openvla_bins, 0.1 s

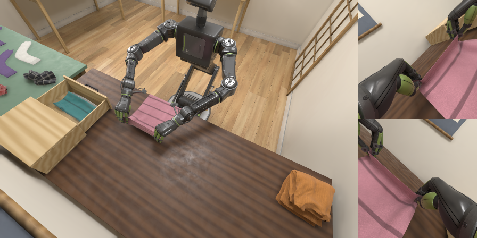R -318 11 960, -10 89 45, -8 44 -89, 0, tips 12 50 123, 23 51 126, 2 54 127, -12 47 121, -28 49 110. L -128 104 903, -47 69 55, 71 -8 70, 0, tips 14 -41 121, 21 -47 125, 4 -45 125, -13 -46 122, -27 -48 109. Base. Camera 886, 5 -56 -83

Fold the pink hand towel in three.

128 128 128 128 128 128 0 128 128 128 128 128 128 128 128 128 128 128 128 128 128 128 128 128 128 128 128 128 0 128 128 128 128 128 128 128 128 128 128 128 128 128 128 128 128 128 128
